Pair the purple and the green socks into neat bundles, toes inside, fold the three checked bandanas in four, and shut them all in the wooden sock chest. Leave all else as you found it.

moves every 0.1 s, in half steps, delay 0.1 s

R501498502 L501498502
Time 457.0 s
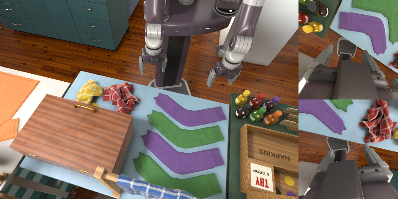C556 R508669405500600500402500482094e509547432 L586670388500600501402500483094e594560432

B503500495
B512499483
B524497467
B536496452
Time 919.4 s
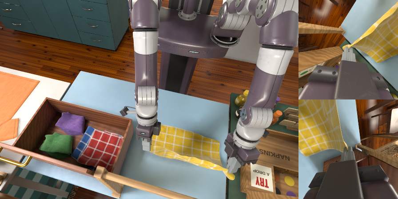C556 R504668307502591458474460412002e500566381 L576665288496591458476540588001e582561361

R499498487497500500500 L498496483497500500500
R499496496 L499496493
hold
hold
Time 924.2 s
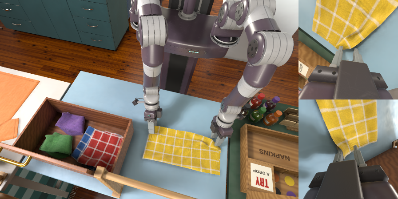C556 R510711345506588454474457414034e505590376 L585711333499597474482525595034e585585352

hold
R500498503
R501492507500502500500 L500490503500502500500
R499482514502504499500 L500478506502504499500
R497466524505508496500 L501458507503508497500
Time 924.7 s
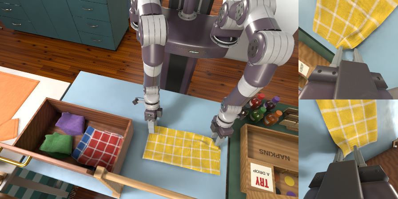C556 R510709346506589454472457414034e506589376 L585709333499597475483525595034e585583353

R496450532505514493500 L501440510505514496500
R497454530508520491500 L495442507506520495500
R499468517512524490500 L490454501508526493500
R498482504514528488500 L482468492506530495500
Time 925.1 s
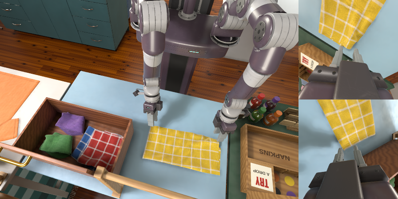C556 R510701352505591458458464416034e506579379 L584698334499598479497521598034e585572357

R499488498512528490500 L477476486506532495500
R499488498512528490500 L473478481505532493500
R498488501512530490500 L469480479503532495500
R500490503511530491500 L468482478502530496500
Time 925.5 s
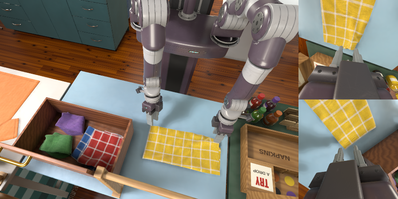C556 R510699351505594465441474423034e505576380 L580694330499598482518517597034e582569358

R498492501511530491500 L466484476503530495500
R500494500511530491500 L465488475503532495500
R500494500511530491500 L462490475502532496500
R498496501510530494500 L461492476502532496500
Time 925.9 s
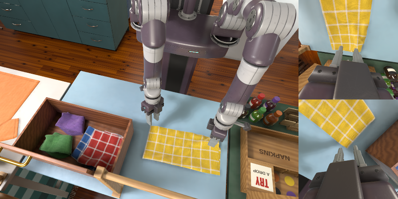C556 R510697351504596472424484437034e505574380 L573691325498599485541514590034e578568358

R498496501510530494500 L461492476500532497500
R500498500509530492500 L465494478500530497500
R500498500509532492500 L466496479500532497500
R500498500509532495500 L466498482499532496500
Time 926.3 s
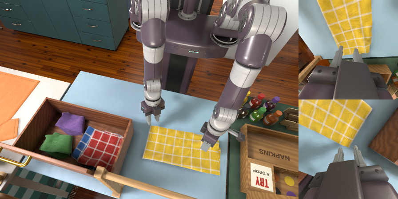C556 R510697351503598479410494458034e505573380 L564690318497599487564512576034e572570357

R500498500509530495500 L466498482497532497500
R500500500509530495500 L466498482497532497500
R500502500507532496500 L464498483499532498500
R500502500507532496500 L463500485500532497500
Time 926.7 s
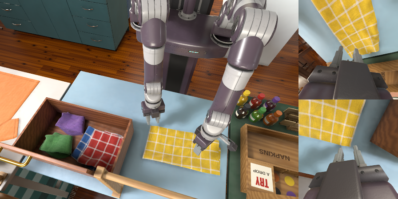C556 R510697350502599485402499480034e505574379 L557690314496599487580511559034e568573357

R500502500507532496500 L463500482497532497500
R500502497509532498500 L464502483497530497500
R500504497509532498500 L464502486497530497500
R502506499506532498500 L461504486499532496500
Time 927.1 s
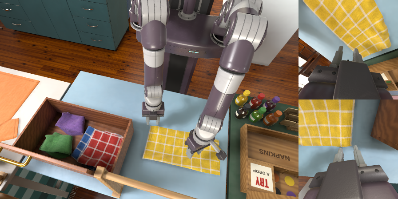C556 R510698349501600491400502503034e505575378 L549691310496599487592509539034e564576356

R500506497506532498500 L463506485499532496500
R499506498507530499500 L464508486497532497500
R500506497506530500500 L465508488499530498500
R502506499504524499500 L471506491499522498500
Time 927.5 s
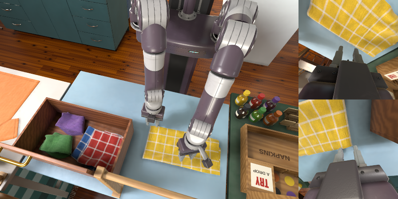C556 R510700349500600495403502524034e505577377 L542693307496599487598507519034e561580355

R501504502502516499500 L479504494499514498500
L490502498500508500500
R500498503500502500500 L497498500498504501500
hold
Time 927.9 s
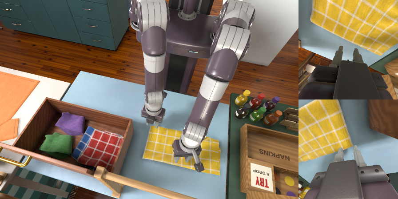C556 R510701348500600496406502534034e506578377 L538694306495599488599506509034e559583355

hold
R500506500499500498506
R500516500500498497500
R499528498500498494500
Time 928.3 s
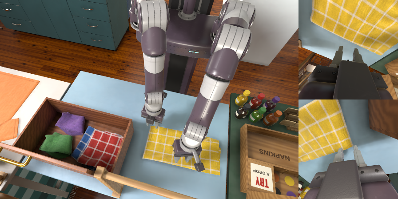C556 R510703348501600496406503533040e505580376 L539694306495599487599507509034e559583355

R499538498501496492500
R499542498499496490500
R499540498499496490500
R499530498499498493500
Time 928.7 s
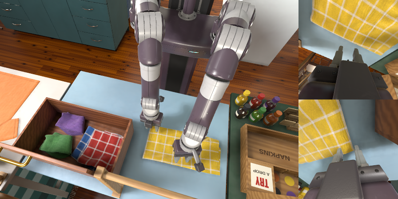C556 R509710347507600497405507531040e503586374 L539694306495599487599507509034e559583355

R500520500499498496500
hold
R500502500499500498500
hold
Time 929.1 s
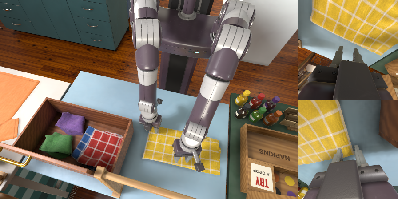C556 R509714347510599497405510530040e501591373 L539694306495599487599507509034e559583355

R500498503
hold
hold
R500500503
hold
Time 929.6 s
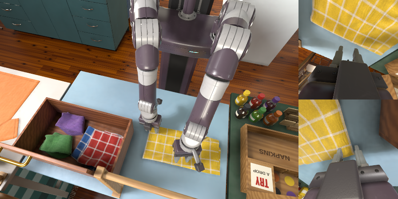C556 R509714347510599497405511530040e501592374 L539694306495599487599507509034e559583355

hold
hold
R500500503
R500502503
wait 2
R506502500500500500460
R510500499
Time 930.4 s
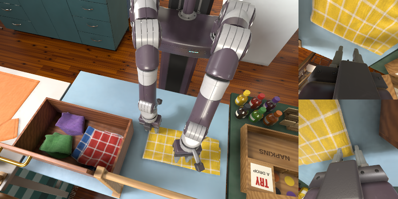C556 R509715347510599497405510530040e501592374 L539694306495599487599507509034e559583355

R513500497
R513498497
R513504499
R511500498
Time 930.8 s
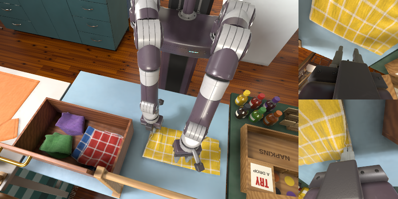C556 R511715346510599497405510530002e503592373 L539694306495599487599507509034e559583355

hold
hold
R501500502
hold
hold
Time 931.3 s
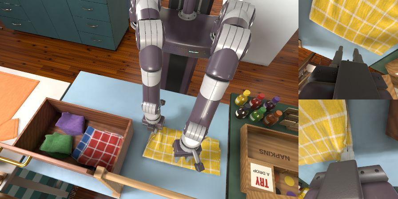C556 R513715346510599497405510530002e504592373 L539694306495599487599507509034e559583355

hold
R503494500
R506490500
hold
R501494502
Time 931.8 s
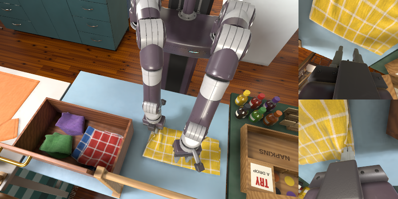C556 R514713346510599497405510530002e504591374 L539694306495599487599507509034e559583355

hold
hold
R497494503500500500534
R493488504
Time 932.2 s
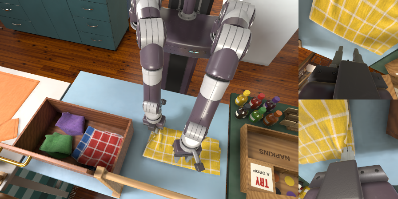C556 R514713346510599497405510530012e504591374 L539694306495599487599507509034e559583355

R485490507500500503500
R480494507501500504500
R485496505501500504500
hold
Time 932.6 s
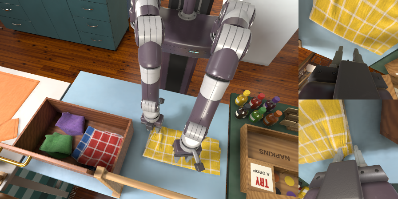C556 R510711346508600497405508530036e503589374 L539694306495599487599507509034e559583355

hold
hold
hold
R507500505500500500495
R514500507
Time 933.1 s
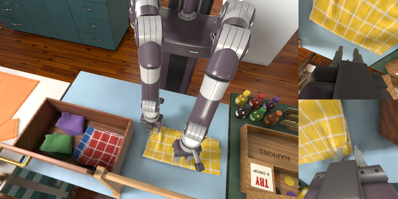C556 R511712347507600497405508530035e503589374 L539694306495599487599507509034e559583355

R514504507
R510508505
R505512503501500502500
R501512502
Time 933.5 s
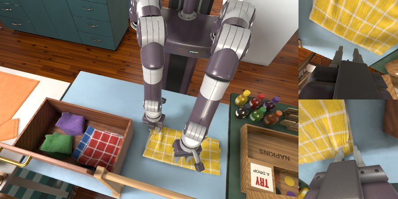C556 R513713347507600498405508530031e505591373 L539694306495599487599507509034e559583355

R500508503
hold
hold
hold
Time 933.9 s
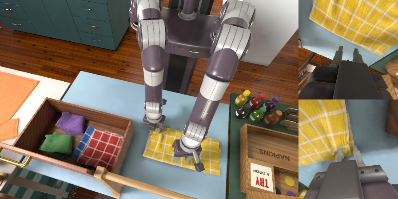C556 R513715347507600498405507530031e506592373 L539694306495599487599507509034e559583355

hold
R498500501
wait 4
R501500502
R501502502
hold
hold
R506502500499500496490
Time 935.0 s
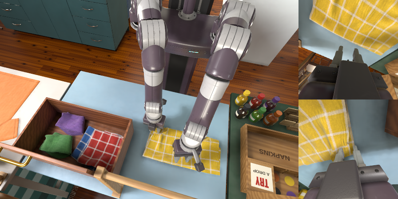C556 R513715347506600498405507530031e506592373 L539694306495599487599507509034e559583355

R510502499496500493490
R513502497496500490490
R513502497496500490490
R510502499496500493491
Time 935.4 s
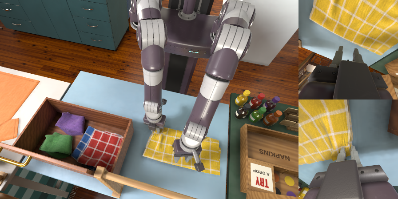C556 R515715347511599497405512530011e505592374 L539694306495599487599507509034e559583355

R503502500497500497494
R501502502
hold
hold
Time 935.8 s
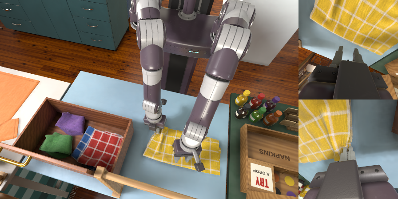C556 R516715347513599495406514530005e504592374 L539694306495599487599507509034e559583355

hold
R495492504502500506490
R492482507505500512500
R491476508506500513500
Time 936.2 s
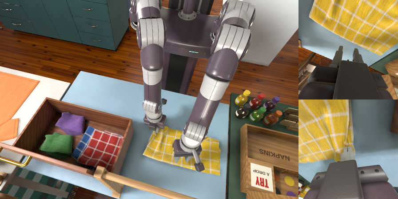C556 R515714347511599496405511530002e505592374 L539694306495599487599507509034e559583355

R490474506503500513500
R493482504502500509500
R497492503501500504500
hold
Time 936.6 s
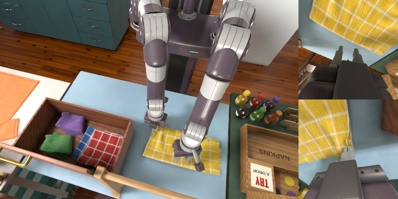C556 R514710347503600499405504530002e507587374 L539694306495599487599507509034e559583355

hold
R497508503
R495516504501500502500
R497512503
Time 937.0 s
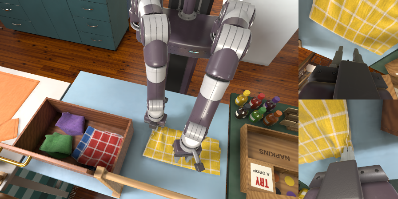C556 R513712348503600499405503530002e507589373 L539694306495599487599507509034e559583355

R500502500498500501500
hold
R500498503
R498498501500500500540
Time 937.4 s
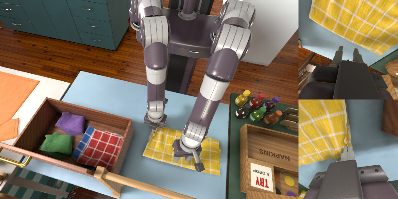C556 R513712348502600499405503530002e507589373 L539694306495599487599507509034e559583355

R498498501500500500540
R498498501500500500540
R500498503500500500519
hold
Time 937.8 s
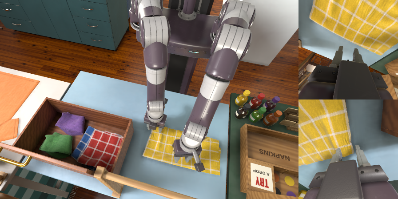C556 R513712347502600499405503530056e507589373 L539694306495599487599507509034e559583355

hold
R501496502
R508490501
R516484500
R521486497
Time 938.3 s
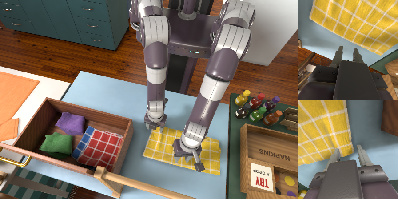C556 R513711348502600499405503530056e508589374 L539694306495599487599507509034e559583355

R524494497
R517498498
hold
hold
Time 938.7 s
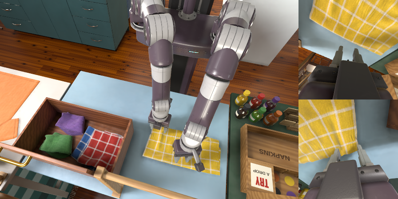C556 R518710347502600499405502530056e511588374 L539694306495599487599507509034e559583355

hold
R493502504500500500510
R488508505499498498500
R490514504
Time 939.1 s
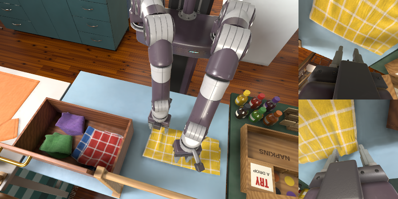C556 R517711347503600499404503529066e510588374 L539694306495599487599507509034e559583355

R494518502
R498516504
R498514504
hold
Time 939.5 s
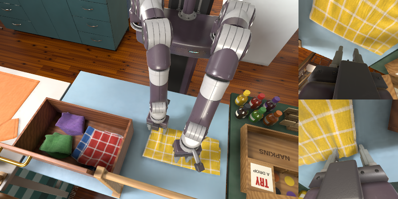C556 R516714347503600499404503529066e509591373 L539694306495599487599507509034e559583355

R500502503
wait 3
R500500500
hold
hold
